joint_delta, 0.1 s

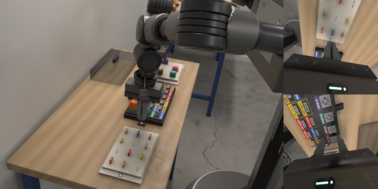R joints 105 11 -116 103 -64 9 106, 497 -98 80, 1 0 -100, 96 -27 1, 38. L joints 104 21 -117 101 -66 9 63, 524 177 80, 0 0 -100, 97 -26 0, 4. Torso joints 712. Camera 551 938 639, -2 -85 -53, -100 -1 7

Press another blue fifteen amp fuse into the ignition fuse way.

R514574481580506477496500 L495470514505496497536496
